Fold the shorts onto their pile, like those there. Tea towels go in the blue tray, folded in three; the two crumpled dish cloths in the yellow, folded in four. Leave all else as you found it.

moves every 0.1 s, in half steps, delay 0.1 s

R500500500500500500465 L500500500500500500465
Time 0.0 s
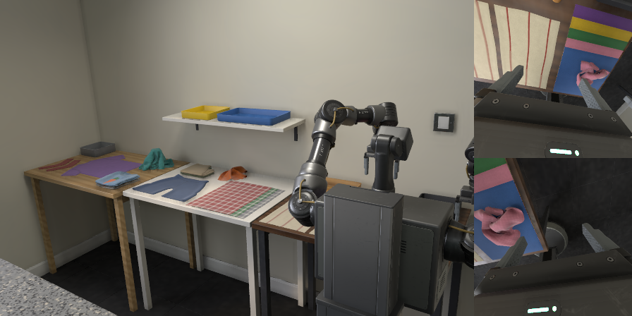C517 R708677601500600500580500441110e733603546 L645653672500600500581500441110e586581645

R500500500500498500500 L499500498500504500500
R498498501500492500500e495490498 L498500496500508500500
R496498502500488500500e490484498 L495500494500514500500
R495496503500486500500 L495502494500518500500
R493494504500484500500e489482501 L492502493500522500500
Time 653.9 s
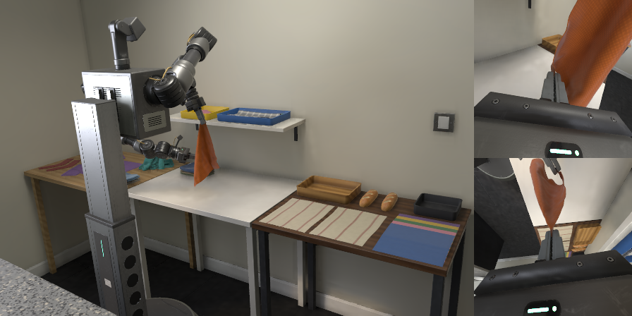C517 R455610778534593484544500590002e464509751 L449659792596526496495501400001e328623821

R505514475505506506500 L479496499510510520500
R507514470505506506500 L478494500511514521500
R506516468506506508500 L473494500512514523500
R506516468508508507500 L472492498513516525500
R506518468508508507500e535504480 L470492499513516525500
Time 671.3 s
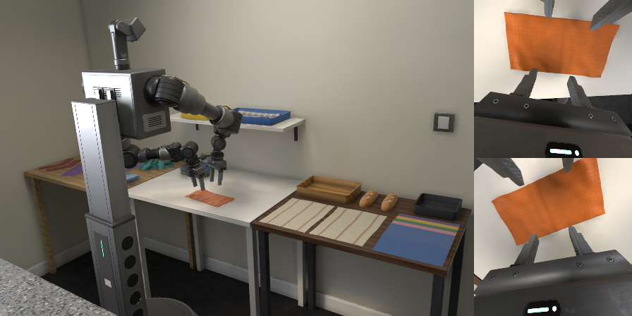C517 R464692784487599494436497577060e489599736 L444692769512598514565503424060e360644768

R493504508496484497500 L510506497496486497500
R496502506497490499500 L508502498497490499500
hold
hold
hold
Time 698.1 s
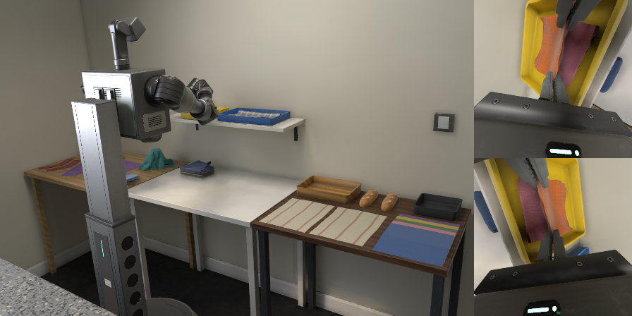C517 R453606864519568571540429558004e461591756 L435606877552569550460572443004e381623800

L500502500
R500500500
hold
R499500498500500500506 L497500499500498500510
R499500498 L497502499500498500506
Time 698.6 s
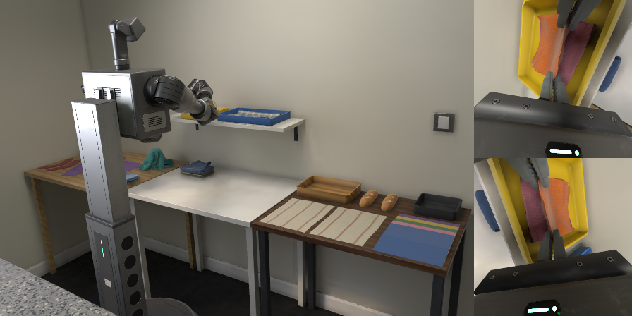C517 R453607864519569570540430558004e461592756 L435607877551570550459571442004e380623800

R499502498500502500500 L496502497
R498504496 L498502496
R496504497502500499503 L498502496498500501503
hold
R499500498500500500504 L499500498500500500507
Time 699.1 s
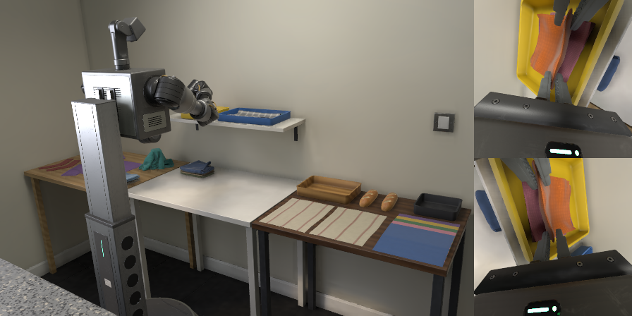C517 R453608864520568570540429558013e461592756 L434608877551570550460570442010e380624800

hold
hold
hold
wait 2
R499498498 L502498499
hold
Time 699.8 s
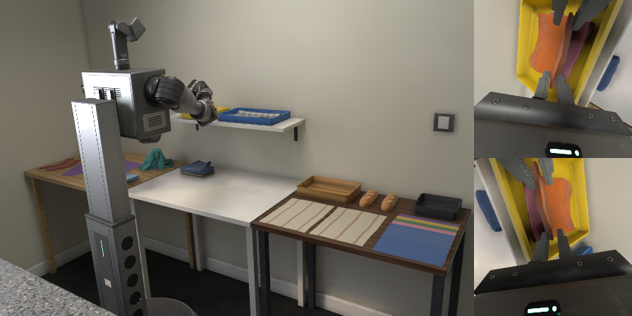C517 R453608863520569570541429558017e461593756 L434608876551570550460571442017e380624800

L499498498
hold
hold
hold
R496494497 L497494495
R494486492 L495488491
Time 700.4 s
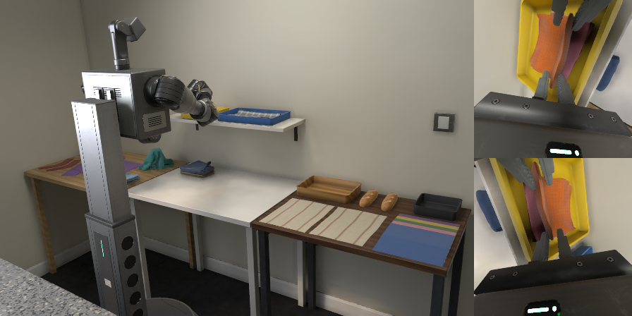C517 R453608863520569570541429558017e461593756 L434608876551570550460571442017e380624800

R488480486 L491482487499502498500
R487478484500500500503 L487478484499502498503
R487476484 L488476481
R489476483 L487476484e492498511
R489474483 L487474484e493496513
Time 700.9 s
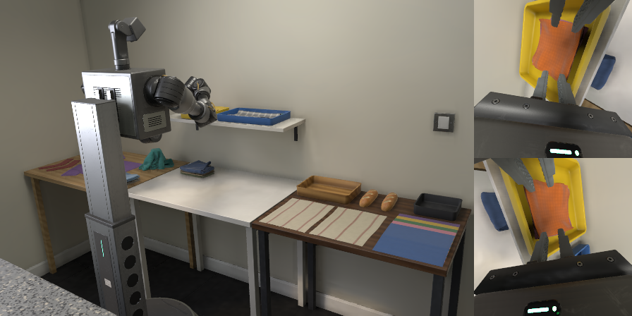C517 R450603860519569570540429558020e459594755 L432603873552570549460571442020e381623799

R489474483 L487474484e496496511
R490482489e501488506 L492482488e503496505
R495492494e516472510 Le501498502
R502498499500500500500e528458511
Re530454510 L502500499
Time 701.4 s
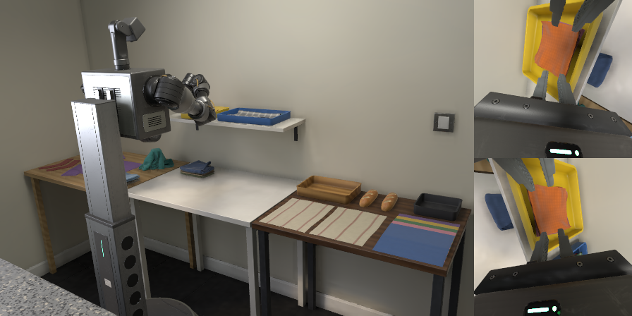C517 R448599857520568570540429558020e458592756 L429599870552570549460571442020e380622801

Re532448511
Re534444510
Re531440509
R499498498e530438507
Re530438505
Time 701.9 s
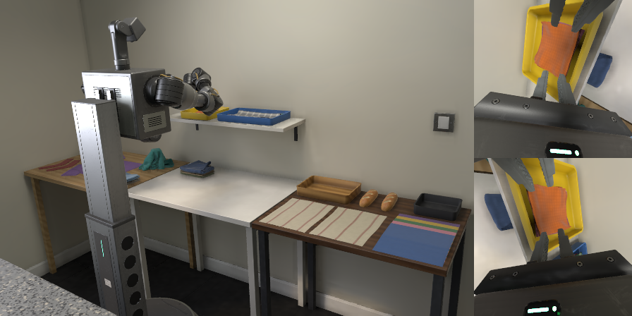C517 R448599857520568571540429558020e466580759 L430599870552570549460571442020e380623801

Re527434504
R500500500e520430503
Re520428503
Re512430501
Re506428499
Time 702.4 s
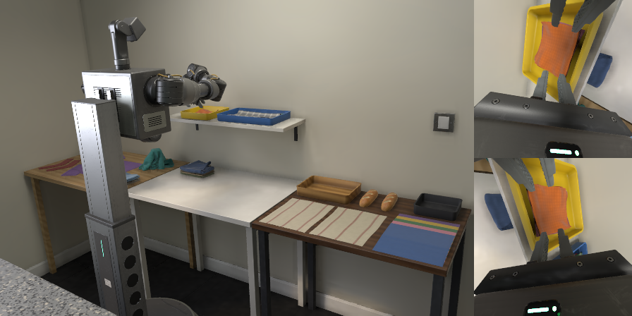C517 R448599857520568570540429558020e472564760 L430599870552570549460571442020e380622801

R499498498500498500507e505430497 L499498498500500500507
R494482488e505440497 L493482490502500499500
R486460478502500499514 L485458479504500498515
R478446471504500498500 L479446472504500498500
R479448472504500498500 L479448472504500498500
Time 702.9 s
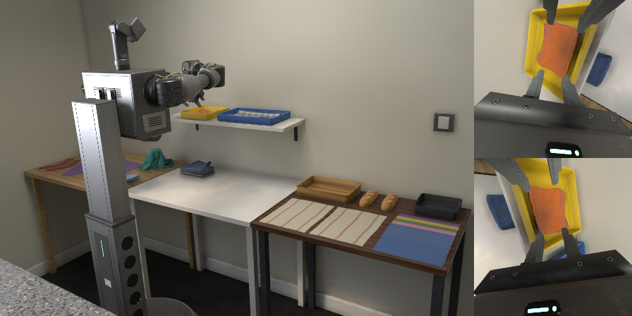C517 R446594855520567571540428557035e474549759 L428594868552569550460572443035e380622802

R487464482504500498500 L487466482504500498500
R495484494
L500498500
hold
hold
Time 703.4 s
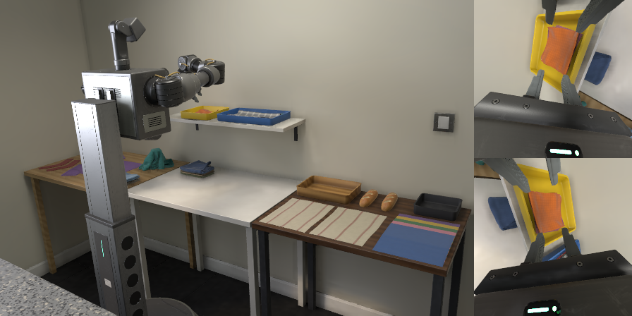C517 R444588852520566572539427556035e474545759 L426588865553567551461573444035e381620804

R491490460511502490522e513486491 L474488475512498492522
R485480422520502481540e517450485 L446478451524496486540
R480474398526504476540e498420487 L429474435531496482540
R482474402524504477540e470408495 L433474438528496484538
R488484437515504486540e469438500 L456482462520496490500
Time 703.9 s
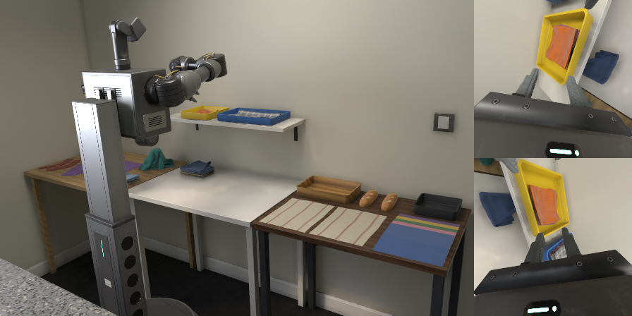C517 R442585838529553580531416545042e476537757 L416585856557554562469584455063e376627798

R497496477506502495531e482470500 L482494487507498496500
R504504503 L502504504
hold
hold
hold
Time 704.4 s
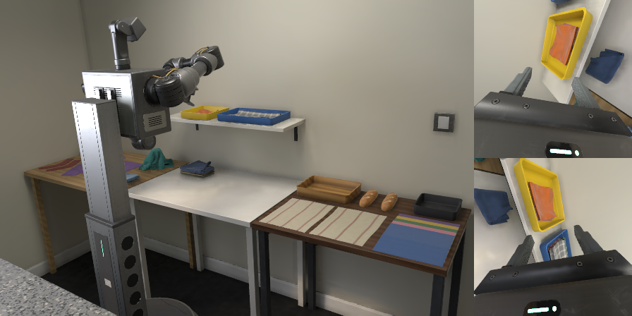C517 R441584833532548582528413540080e471529757 L413584853558549565472587459080e373631794

hold
hold
hold
hold
hold
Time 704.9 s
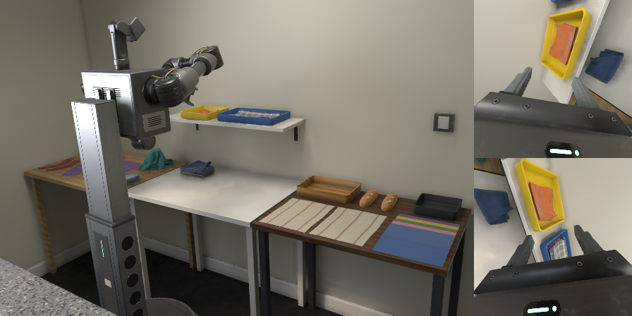C517 R441583833532548582528413540080e471529757 L412583853558549565472587460080e373631794

hold
hold
hold
hold
hold
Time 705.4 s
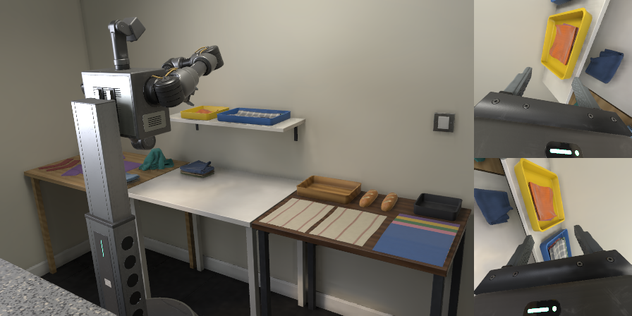C517 R441583832532548582528413540080e471529757 L412583852558549565472587460080e373631794

hold
hold
hold
hold
hold
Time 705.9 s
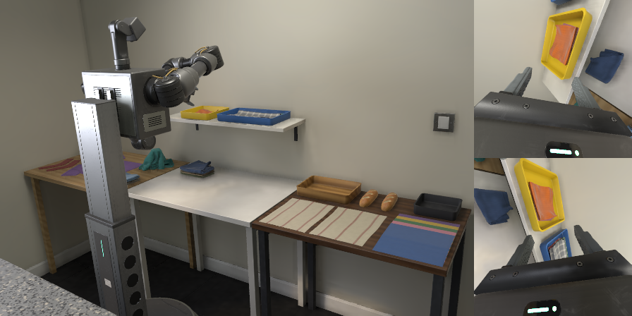C517 R441583833532548582528413540080e471529757 L412583853558549565472587460080e373631794

hold
hold
hold
hold
hold
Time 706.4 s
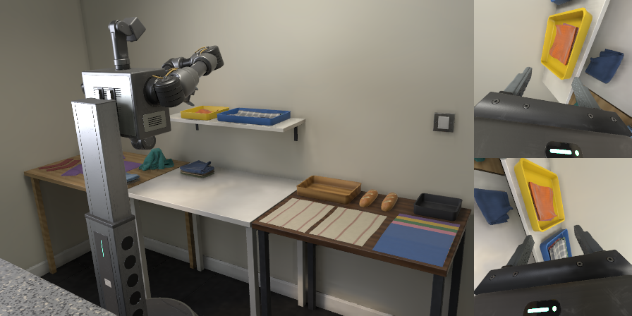C517 R441583833532548582528413540080e471529757 L412583853558549565472587460080e373631794

done
